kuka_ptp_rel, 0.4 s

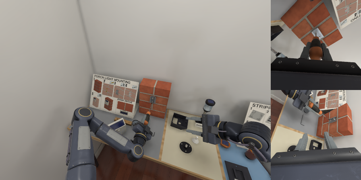R joints 55 78 115 115 100 -70 -60, 467 -101 286, 41 70 -58, 68 19 71, 48. L joints 35 75 47 129 -13 -94 71, 534 120 165, 100 0 -1, 0 75 66, 29. Torso joints 517. Base. Camera 56 28 747, 76 27 -59, 33 -94 0

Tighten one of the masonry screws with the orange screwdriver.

L: PTP_REL {A1 10.76, A2 14.34, A3 12.02, A4 0.09, A5 -7.34, A6 6.28, A7 29.72}
L: GRIP(0.0)
